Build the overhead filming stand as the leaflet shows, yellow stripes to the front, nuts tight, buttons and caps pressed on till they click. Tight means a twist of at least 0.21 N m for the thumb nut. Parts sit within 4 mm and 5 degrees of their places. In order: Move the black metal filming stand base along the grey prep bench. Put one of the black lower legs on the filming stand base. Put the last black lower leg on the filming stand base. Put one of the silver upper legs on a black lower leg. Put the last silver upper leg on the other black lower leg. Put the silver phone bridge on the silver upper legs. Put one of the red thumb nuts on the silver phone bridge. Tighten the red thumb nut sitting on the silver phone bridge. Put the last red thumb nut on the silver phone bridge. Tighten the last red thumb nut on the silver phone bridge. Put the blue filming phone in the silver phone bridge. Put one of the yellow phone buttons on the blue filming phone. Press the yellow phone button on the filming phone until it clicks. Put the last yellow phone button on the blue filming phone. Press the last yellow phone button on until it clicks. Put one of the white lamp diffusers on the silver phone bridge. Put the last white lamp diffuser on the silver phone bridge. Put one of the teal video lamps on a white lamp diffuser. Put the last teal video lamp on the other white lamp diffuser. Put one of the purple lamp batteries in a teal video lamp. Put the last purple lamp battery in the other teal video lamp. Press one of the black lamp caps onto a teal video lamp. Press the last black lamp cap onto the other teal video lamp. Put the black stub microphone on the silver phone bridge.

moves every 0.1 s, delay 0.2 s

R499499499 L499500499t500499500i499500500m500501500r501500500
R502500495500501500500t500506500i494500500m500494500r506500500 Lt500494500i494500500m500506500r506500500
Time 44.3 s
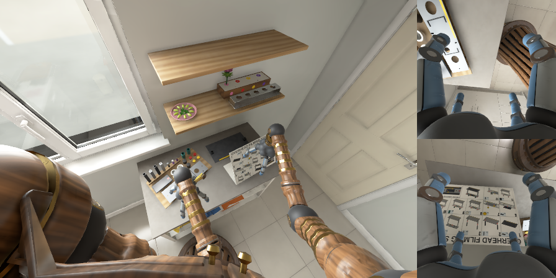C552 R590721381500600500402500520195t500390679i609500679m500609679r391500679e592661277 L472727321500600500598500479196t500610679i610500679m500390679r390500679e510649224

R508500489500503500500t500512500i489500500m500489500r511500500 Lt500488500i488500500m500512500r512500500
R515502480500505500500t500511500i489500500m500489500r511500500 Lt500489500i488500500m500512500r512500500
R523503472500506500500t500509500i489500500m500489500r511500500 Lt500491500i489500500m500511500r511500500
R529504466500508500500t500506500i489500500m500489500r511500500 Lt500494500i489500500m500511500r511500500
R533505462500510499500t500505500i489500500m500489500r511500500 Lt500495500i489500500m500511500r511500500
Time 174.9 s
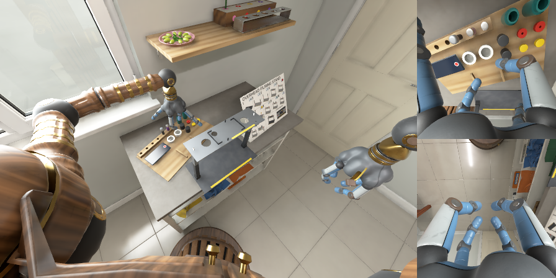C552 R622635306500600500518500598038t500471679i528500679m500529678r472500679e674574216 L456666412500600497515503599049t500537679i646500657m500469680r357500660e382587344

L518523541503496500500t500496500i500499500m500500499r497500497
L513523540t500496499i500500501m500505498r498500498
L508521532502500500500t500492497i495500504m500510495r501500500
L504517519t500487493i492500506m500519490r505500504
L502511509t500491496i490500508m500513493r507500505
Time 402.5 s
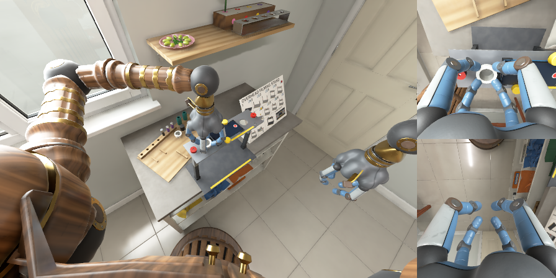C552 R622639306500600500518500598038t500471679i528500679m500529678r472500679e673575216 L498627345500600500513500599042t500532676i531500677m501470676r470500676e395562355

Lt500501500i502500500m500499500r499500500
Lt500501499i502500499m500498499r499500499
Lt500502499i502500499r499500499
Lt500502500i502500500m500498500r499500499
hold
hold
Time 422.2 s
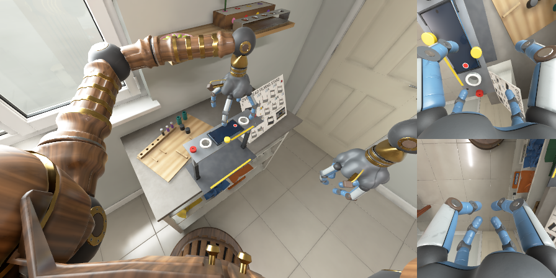C552 R621638306500600500518500598038t500471679i528500679m500529678r472500679e673575215 L526618386500600500410500543162t500592679i589500679m500410679r411500679e424554364

L458509513500495501500t500492500i488500500m500511500r512500500
L461515509500494501500t500492500i488500500m500511500r512500500
L466521505500494500500t500491500i488500500m500512500r512500500e474513491
L471528500500494500500t500491500i488500500m500512500r512500500e479514492
L475534495500494501500t500491500i488500500m500512500r512500500e481516493
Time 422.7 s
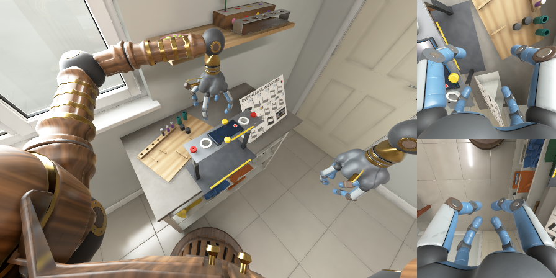C552 R621638306500600500518500598038t500471679i528500679m500529678r472500679e673575215 L503622395500600500406500534134t500581679i571500679m500427679r429500679e405558359

R499499499 L479538492501493501500t500489500i488500500m500512500r512500500
L481541491500493500500t500488500i488500500m500512500r512500500
L482542494500493500500t500488500i488500500m500513500r512500500
L482541499500493500500t500488500i488500500m500513500r512500500e488522492
L480538505500494500500t500488500i488500500m500513500r512500500e491518493
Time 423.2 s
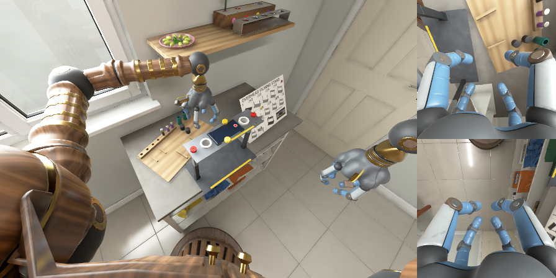C552 R622638306500600500518500598038t500471679i528500679m500529678r472500679e673575215 L490644392500600500402500521097t500563679i551500679m500447679r449500679e392571353

L478534512501494500500t500488500i488500500m500513500r512500500e492518493
L477530518501494500500t500488500i495500500m500507500r506500500e494517494
L476524525500494500500t500488500i494500500m500506500r506500500e495513495
L474520529500494500500t500488500m500504500e498510497
L472514533501494500500t500498499i493500498m500507498r506500498e500506499
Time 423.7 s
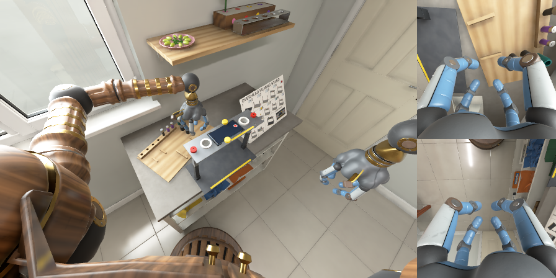C552 R622638306500600500518500598038t500471679i528500679m500529678r472500679e673575215 L480662398499600500401499510063t500546679i537500679m500463679r464500679e388579350

L471510536501495500500t500490495i482500492m500519492r518500492e501504500
L470508538501495500500t500497500i499500500m500501500r500499500e504504502
L470506540501495500500t500493498i494500497m500507497r506500497e506502503
L470504541501496500500t500490496i489500494m500511494r512500494
L471503540t500501501i506500502m500493502r494500502
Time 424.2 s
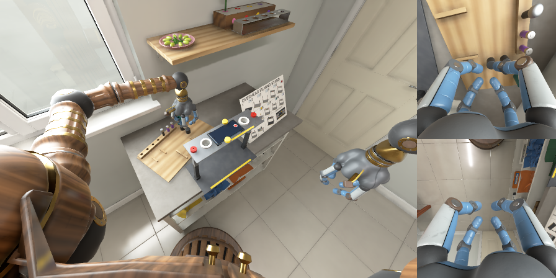C552 R622638306500600500518500598038t500471679i528500679m500529678r472500679e673575215 L463670419500600499400500499038t500532677i526500676m500475676r474500676e388582349

L472503538t500505504i510500505
L477504531t500507504i513500506
L486505519
L494505508r498500501
L498504502
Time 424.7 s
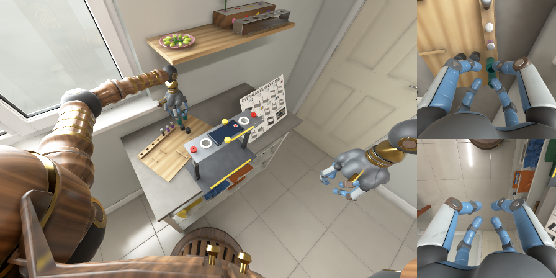C552 R622638306500600500518500598038t500471679i528500679m500529678r472500679e673575215 L449673438500600499400500496045t500533679i531500678m500468678r468500678e394584352

hold
L500500499
hold
hold
hold
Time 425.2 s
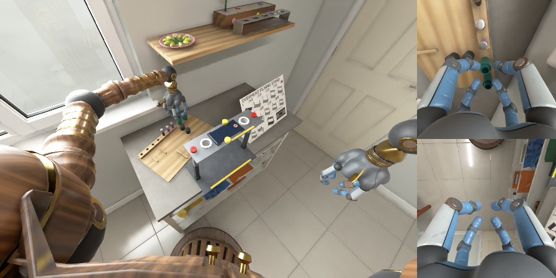C552 R622638306500600500518500598038t500471679i528500679m500529678r472500679e673575215 L448675440500600500400500496046t500533679i532500679m500467679r467500679e394585352

hold
L500499499
L501499498
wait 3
L500504499e505501502
L500509499e506503502
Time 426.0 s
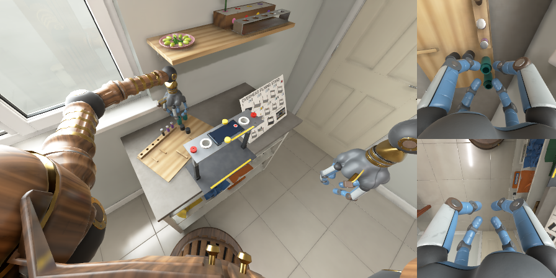C552 R622638306500600500518500598038t500471679i528500679m500529678r472500679e673575215 L449675439500600500400500496046t500533679i532500679m500467679r467500679e394585352

L500512499e507506502
L501515499
L501514499
L499512499
L499509499
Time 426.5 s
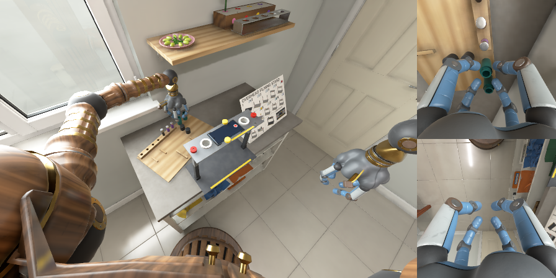C552 R622638306500600500518500598038t500471679i528500679m500529678r472500679e673575215 L449681439500600500400500496046t500533679i532500679m500467679r467500679e396587352

L500506498
L500502499
L499500499
hold
Lt500498500i498500500m500502500r502500500
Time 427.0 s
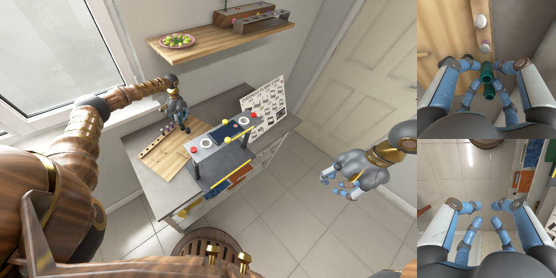C552 R622638306500600500518500598038t500471679i528500679m500529678r472500679e673575215 L449685439500600500400500496046t500533679i532500679m500467679r467500679e397590352

Lt500492500i492500500m500508500r508500500
Lt500498500i497500499m500503499r504500499
Lt500489495i483500492m500517492r517500492
Lt500497500i497500500m500503500r503500500
Li503500502r498500502
Lt500496498i493500497m500505498r507500497
